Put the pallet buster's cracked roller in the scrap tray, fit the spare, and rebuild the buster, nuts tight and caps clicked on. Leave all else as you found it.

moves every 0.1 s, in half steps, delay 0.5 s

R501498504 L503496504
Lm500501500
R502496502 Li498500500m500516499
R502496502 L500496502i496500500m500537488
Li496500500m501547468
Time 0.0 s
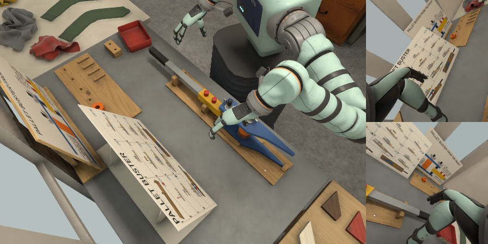C561 R503655420500600500405500468081t513490603i518589604m503590605e481592484 L527651327500600500595500532081t513510603i518411604m503411605e613644325

Li497500500m502535463
Lm501515473
hold
Lm500501495
Lm500500496
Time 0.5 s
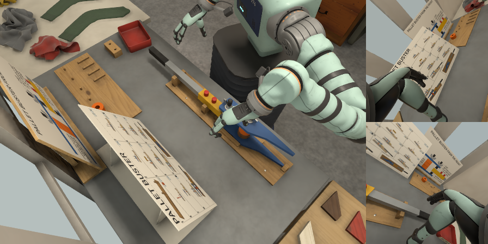C561 R503655420500600500405500468081t513490603i518589604m503590605e481592484 L527651327500600500595500532073t513510603i515411604m503439599e613644325

Rm500499500
Ri498500500m500484499
Ri496500500m500463488
Ri496500500m501453468
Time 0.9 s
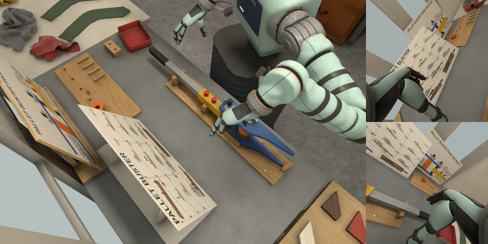C561 R503655420500600500405500468081t513490603i518589604m503590605e481592484 L527651327500600500595500532061t513510603i513411604m505463566e613643325

Ri497500500m502465463
Rm501485473
hold
Rm500499494
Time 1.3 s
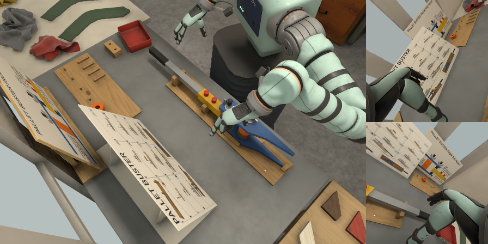C561 R503655420500600500405500468078t513490603i516589604m503571603e481592484 L527651327500600500595500532061t513511603i513411604m505463562e613643325

hold
L501498504
L495500507
L483504510504502501500e481508495
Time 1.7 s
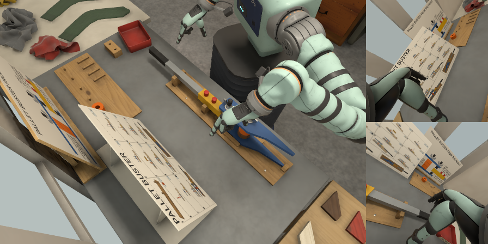C561 R503655420500600500405500468061t513490603i513589604m505537567e481592484 L527651327500600500595500532061t513511603i513411604m505463562e613643325

L470508514508502503500e473512492
L456512520508504503500e464510489
L447514526508506503500e450512487
L438514533511506505500e444512488
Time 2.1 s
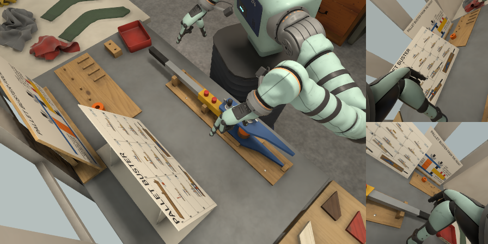C561 R503655420500600500405500468061t513489603i513589604m505536563e481592484 L527651327500600500595500532061t513511603i513411604m505463562e613644325

L429514540511506505500e436506487
L426512547508506503500e428502488
L422512551508506501500
L423508553504508501500e422486493
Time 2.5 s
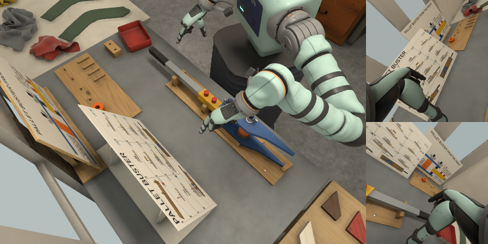C561 R503655420500600500405500468061t513489603i513589604m505536563e481592484 L519654330499600506596499530061t513511603i513411604m505463562e607645323

L427506553500506502500e425480497
L432504550498504500500e427470500
L439500543496504501500e434462503
L447498536492502501500e444460504
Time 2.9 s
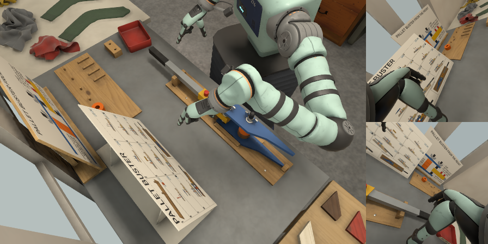C561 R503655420500600500405500468061t513489603i513589604m505536563e481592484 L503658339499599513597498525061t513511603i513411604m505463562e593645320

L454496529490500501500e449454507
L462494520490500501500e461458508
L469492512490498501500e467462509
L477492509490498501500e477462507
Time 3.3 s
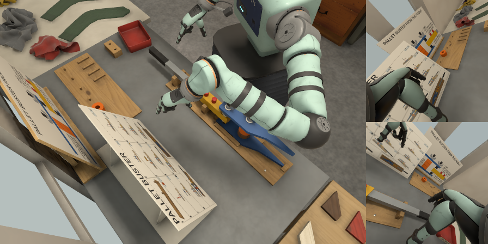C561 R503655420500600500405500468061t513489603i513589604m505536563e481591484 L487660350501599513598496521061t513511603i513411604m505463562e576639319

L482492505492498503500e485470506
L488492502494498503500e487480506
Le492492503
L500496502
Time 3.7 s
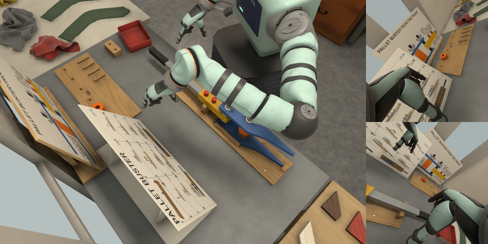C561 R503655420500600500405500468061t513489603i513589604m505536563e481592484 L477660354501600506598497521061t513511603i513411604m505463562e565629321

hold
hold
hold
hold
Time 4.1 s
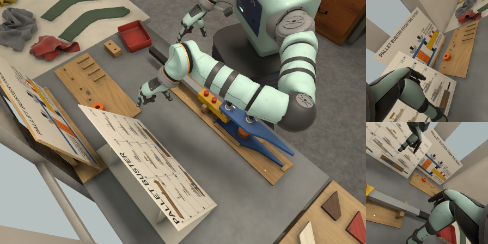C561 R503655420500600500405500468061t513489603i513589604m505536563e481592484 L473659355500600500597500523061t513511603i513411604m505463562e561622323

L503494504
L503492506
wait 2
R498498502
R488498504t500506501i500495501
R475498506500498500500t500511501i500489501
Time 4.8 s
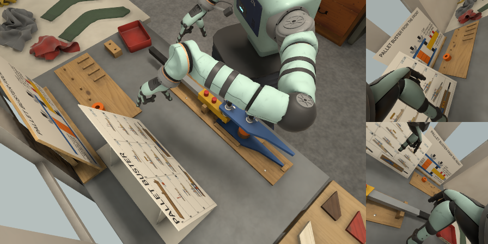C561 R503655420500600500405500468061t513489603i513589604m505536563e481592484 L473659355500600500597500523061t513511603i513411604m505463562e561622323

R450498507500496500500t500512501i500488501
R424500509498496500500t500512500i500487500
R409502511498494500500t500512500i500487500
R403500512500494502500t500512500i500488500
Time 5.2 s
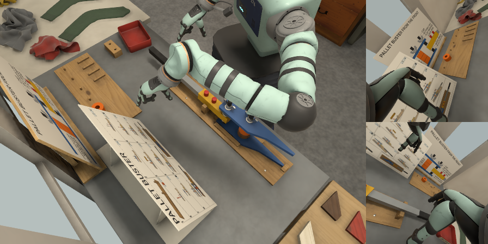C561 R502655420500600500405500468060t513490603i513588604m505536563e481592484 L473659355500600500597500523061t513511603i513411604m505463562e560622323

R406500509500494502500t500512500i500488500
R418498508498494502500t500510500i500495500
R442498506i500495500
R466498505500498500500t501507499i501489498m500500499e492518513
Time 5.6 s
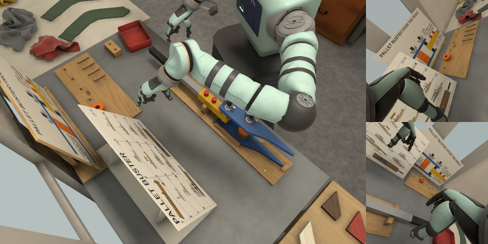C561 R489655421501600500406501465038t513504605i513573605m505536563e478594492 L473659355500600500597500523061t513511603i513411604m505463562e560622323

R484498504t499500500i500498500
Rt500507498i500493498
R502498502498500502500t500499500i499504501
Rm500500501
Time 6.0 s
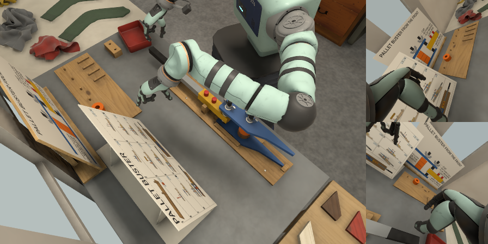C561 R468656422500600500408500461017t513518605i513561605m505536563e474599504 L473659355500600500597500523061t513511603i513411604m505463562e561622323

Rt500497501
hold
hold
R503496504
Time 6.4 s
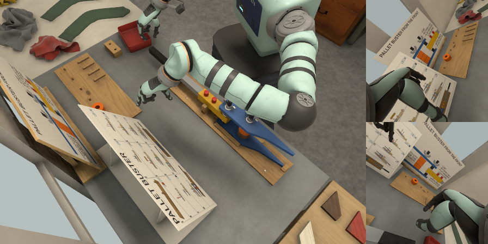C561 R466656423500600500408500460010t513523604i513554604m505536562e473601505 L473659355500600500597500523061t513511603i513411604m505463562e561622323

R503494506
hold
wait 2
R502496502
R502494502e498504498 L503494504e494504499
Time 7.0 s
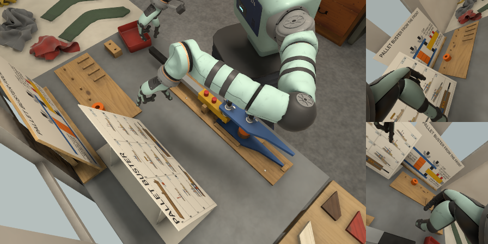C561 R466656423500600500408500460015t513520605i513558606m505536563e473601505 L473659355500600500597500523061t513511603i513411604m505463562e561622323

Re498510500 Le494508501
Re496514501 Le492514499
Re496516501 L500494502e492518497
R503494504e496520501 Le490522497
Re494522501 Le487524496
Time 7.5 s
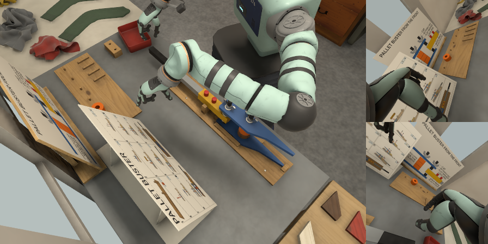C561 R466656423500600500408500460015t513520605i513558606m505536563e473600505 L473658355500600500597500523061t513511603i513411604m505463562e561622323

Re496520499 L502492502e490524497
Re496522499 Le488526498
R502498502e493528497 Le486532498
Re493524497 L500496502e486528498
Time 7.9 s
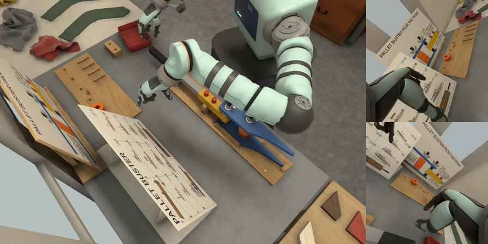C561 R466656423500600500408500460015t513520605i513558606m505536563e473603506 L473659355500600500597500523061t513511603i513411604m505463562e560624322

R502498502e495520497 L500498502e486524498
R503498504e496516499 Le488518500
R503500504e496514499 L503498504e490514499
Le494504501
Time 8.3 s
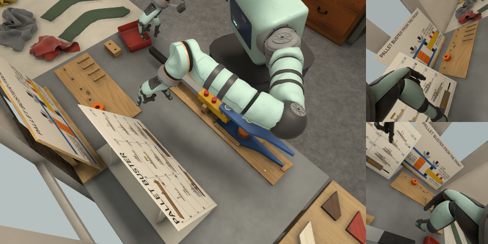C561 R466656423500600500408500460015t513520605i513558606m505536563e472607506 L473658355500600500597500523061t513511603i513411604m505463562e558630321

hold
hold
hold
hold
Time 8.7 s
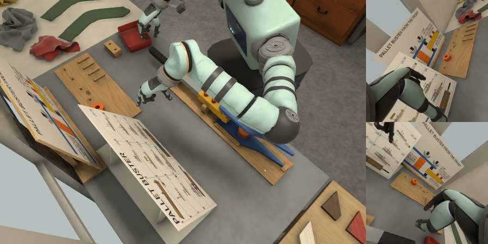C561 R466656423500600500408500460015t513520605i513558606m505536563e471612506 L473658355500600500597500523061t513511603i513411604m505463562e557635321

B499501502
B496505511
B491511525
B485517540
R511494494 B480522552
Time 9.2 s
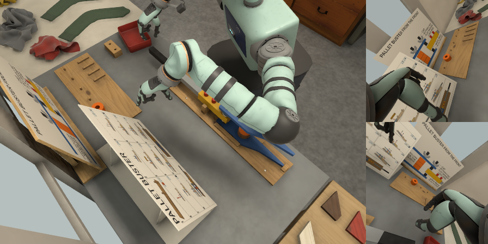C561 R466656423500600500408500460015t513520605i513558606m505536563e471612506 L473658355500600500597500523061t513511603i513411604m505463562e556635321

B477525561
B475527567
B473529570
B473529569
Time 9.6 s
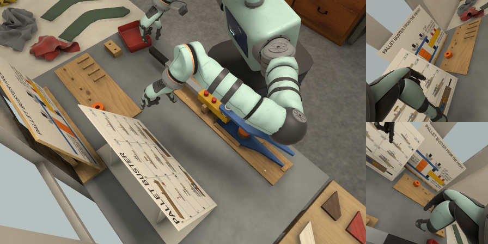C561 R469656418500600499410500457015t513520605i513558606m505536563e472612500 L479659350500600500596500527061t513511603i513411604m505463562e564635318

B475527566
L501496504 B478524558
B482520547
B487514535
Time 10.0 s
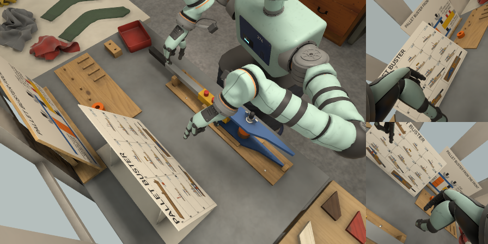C561 R496656387500600500421500439015t513520605i513558606m505536563e482612465 L520659323500600500589500546061t513511603i513411604m505463562e615635311

B493508521
hold
hold
hold
